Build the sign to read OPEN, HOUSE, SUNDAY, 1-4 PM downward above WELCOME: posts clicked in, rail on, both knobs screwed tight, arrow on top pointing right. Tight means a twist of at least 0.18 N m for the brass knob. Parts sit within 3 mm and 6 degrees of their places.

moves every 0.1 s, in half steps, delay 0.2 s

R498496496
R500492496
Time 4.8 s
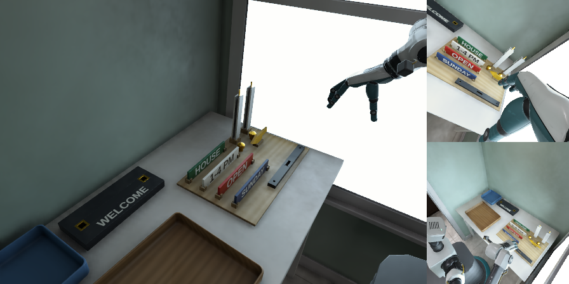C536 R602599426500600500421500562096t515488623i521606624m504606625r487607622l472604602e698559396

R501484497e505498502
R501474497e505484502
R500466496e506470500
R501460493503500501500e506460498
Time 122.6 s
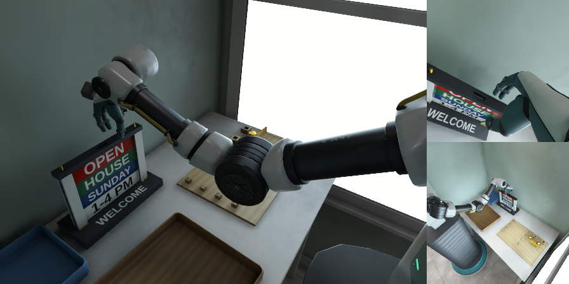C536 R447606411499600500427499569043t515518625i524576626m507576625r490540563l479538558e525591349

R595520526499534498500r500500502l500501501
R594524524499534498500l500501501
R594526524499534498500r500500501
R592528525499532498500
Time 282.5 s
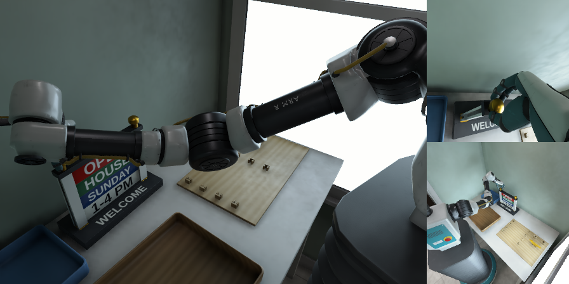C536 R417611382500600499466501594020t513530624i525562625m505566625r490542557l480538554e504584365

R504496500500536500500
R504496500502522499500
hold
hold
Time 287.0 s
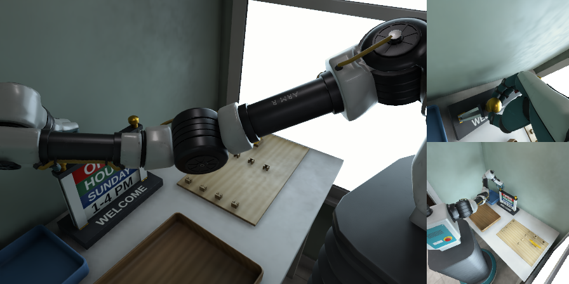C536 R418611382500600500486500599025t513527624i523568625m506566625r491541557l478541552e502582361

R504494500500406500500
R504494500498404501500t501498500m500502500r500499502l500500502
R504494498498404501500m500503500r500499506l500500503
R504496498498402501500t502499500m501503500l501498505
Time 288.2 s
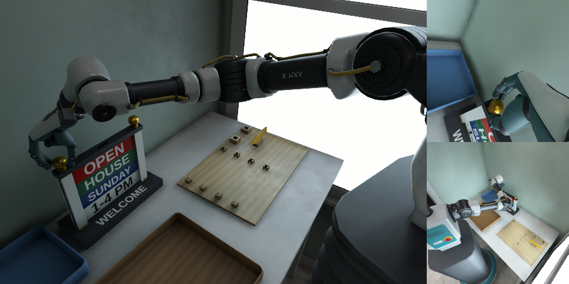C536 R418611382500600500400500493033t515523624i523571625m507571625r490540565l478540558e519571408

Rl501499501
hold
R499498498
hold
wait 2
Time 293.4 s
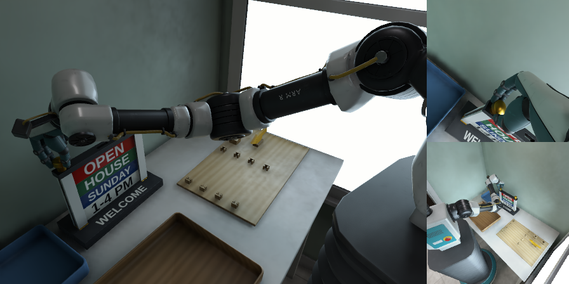C536 R417612381499600500412500547018t504529623i523557624m505567626r490540558l479538554e515585390

R506496508501526497500
R506496508502518499500
Rl500499501
hold
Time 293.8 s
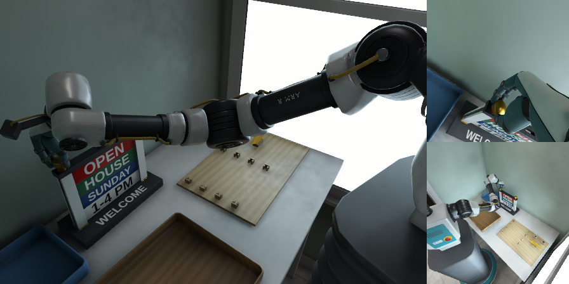C536 R416612381500600500420500560017t502530622i523557623m506567626r490540558l479538554e513587385

hold
R508496508501494497500t510520495i499496498m499488496
R508496508501486497500t500501500i500499500m500499500l500501500
R508496510499484498500t500498500i500502500m500502500
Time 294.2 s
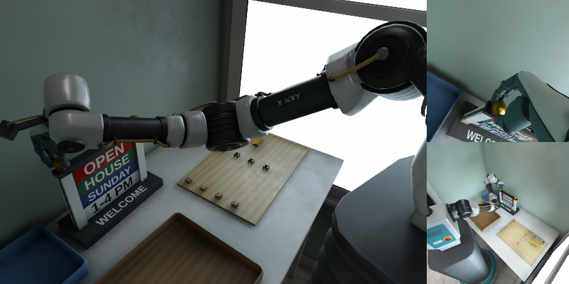C536 R416612381499600500420499560017t501530622i523556623m506567626r490540557l479537554e513587384

R506496508500484500500t499496499i500504500m500504500
R505496507502488499500t503492500i500509501m500508500r500500502l501500501
R505492502502494499500t509493501i500511501m501505500l501500502
R506480498500498500500t511496502i500511501m501500500r500501505
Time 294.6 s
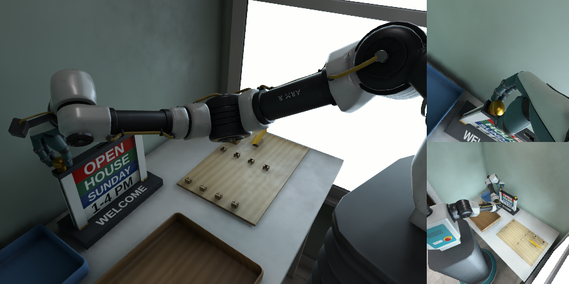C536 R417612382500600500413500549025t501525622i524561624m505570626r490540557l478538554e515585390

R504464494500496500500t509501501i500505500r500500504l500501504
R505454487500484500500i500501500
R511456480500470500500t503502500r500500502
R519472468500454500500r500500502
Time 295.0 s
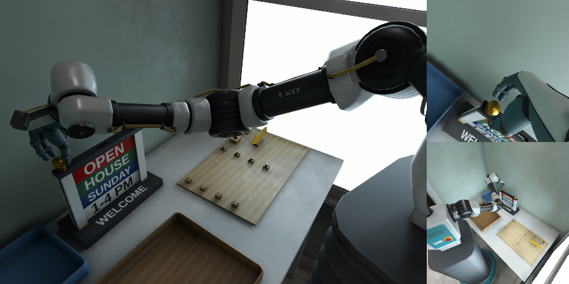C536 R417606381500600500410500543035t513521624i523572625m506572626r490540563l479539558e514582393

R525488460500442500500r500500502l500500501
R527498454497438499500r500500502
R526502453497436499500
R525504451498436501500
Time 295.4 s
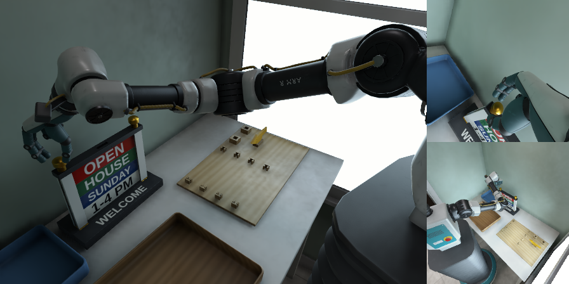C536 R421603373500600501400500505034t515522624i524571625m506571626r490540565l478539559e518573405

R523508451498436501500
R524510453500434500500
R522512454500436500500
R522516454497436499500
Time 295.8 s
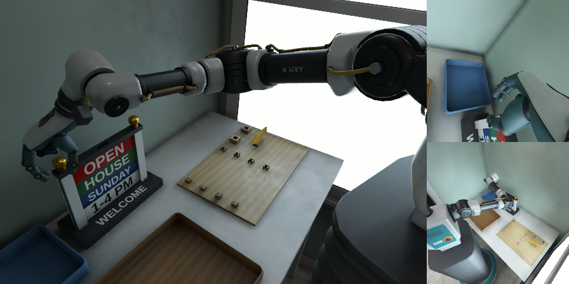C536 R426605365500600501407500464034t515522624i524571625m506571626r490540565l478539560e520566411

R524518453497436499500
R524522453498436501500
R523526456500438500500
R520532464500450500500
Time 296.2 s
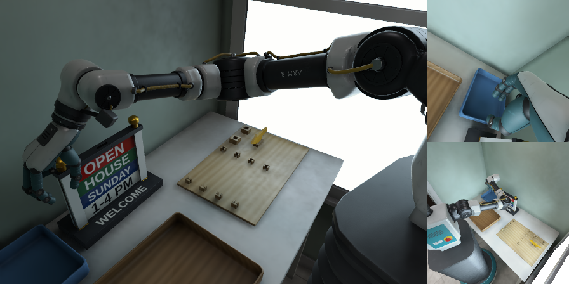C536 R431610354500600500438500421034t515522624i524571625m506571626r490540565l478539560e518572405

R515536472500464500500
R509522485500482500500
R505506496500494500500
hold
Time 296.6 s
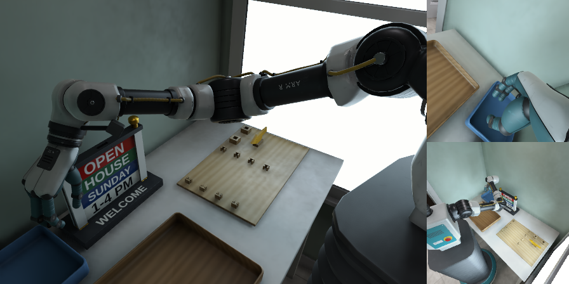C536 R434617348501600500462500407034t515522624i524571625m506571626r490540565l478539560e515579397

hold
B499500499
B495498493
B486495483
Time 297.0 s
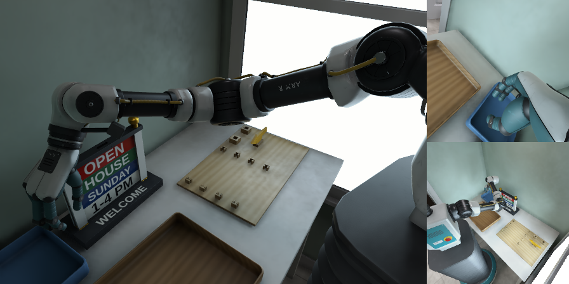C536 R434617348501600500463500407034t515522624i524571625m506571626r490540565l478539560e515579397

B476491470
B467488459
B461486451
B456485446
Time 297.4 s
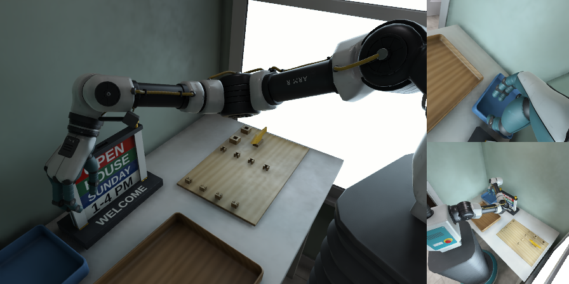C536 R440617364501600500457500410034t515522624i524571625m506571626r490540565l478539560e523579406

B455485445
B457485447
B461486451
B468489459
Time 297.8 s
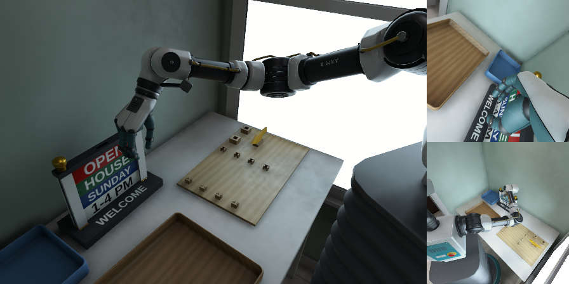C536 R467617411500600499441500419034t515522624i524571625m506571626r490540565l478539560e557579438

B476492469
B485495480
B494498492
hold
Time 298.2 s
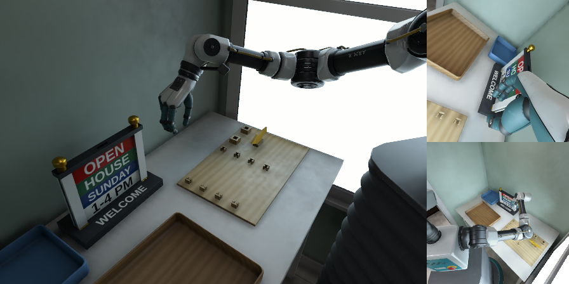C536 R484616433500600499433499426034t515522624i524571625m506571626r490540565l478539560e576580451

hold
hold
hold
hold
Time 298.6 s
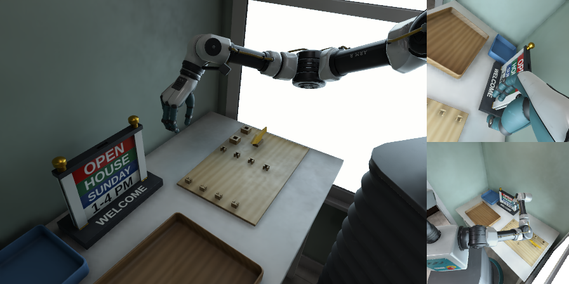C536 R483617432500600500433500426034t515522624i524571625m506571626r490540565l478539560e577580451

hold
hold
hold
R504500500500496500500
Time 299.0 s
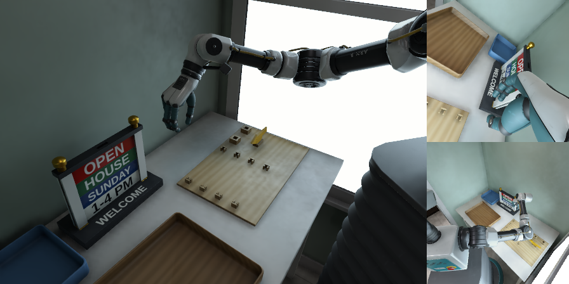C536 R484617433500600500433500426034t515522624i524571625m506571626r490540565l478539560e577579451

R531510522500480500500
R561524544500462500500
R582532562500448500500
R590536567500442500500
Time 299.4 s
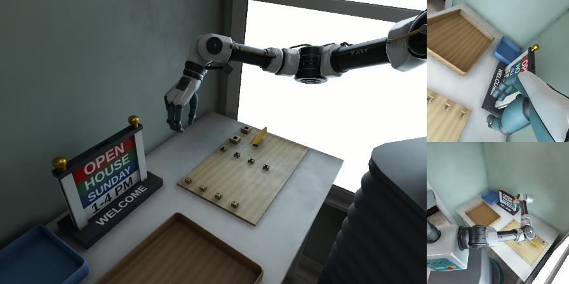C536 R490620438500600500445500417034t515522624i524571625m506571626r490540566l478539560e581575456

R591538569500438500500
R593540568500436500500
R592540566499438498500
R593540568499438498500
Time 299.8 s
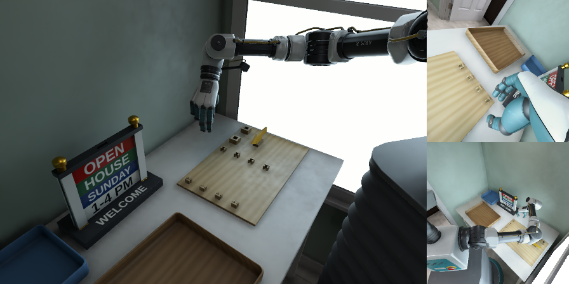C536 R509629453500600500486500401034t515522624i524571625m506571626r490540566l478539560e586567462

R593540568500438500500
R594540565502438499500
R595540567501436497500
R595540567501438497500
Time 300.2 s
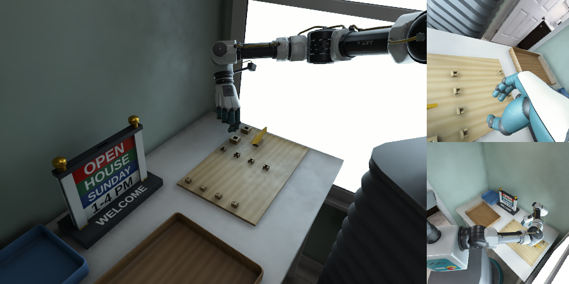C536 R528638468499600500531500405034t515522624i524571625m506571626r490540566l478539560e588567463

R594540565502438499500
R589536563502440499500
R573528552501450497500
R558522537501462497500
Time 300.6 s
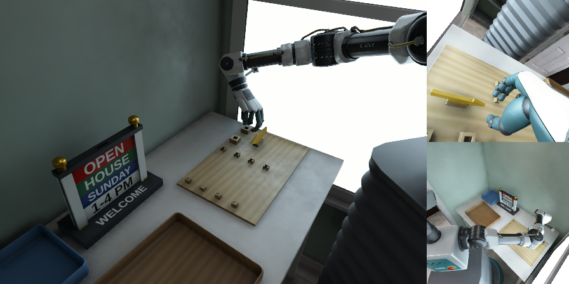C536 R547647483499600500570500429034t515522624i524571625m506571626r490540566l478539560e592568464

R534510519502480499500
R512500504
hold
R500496496500500500500
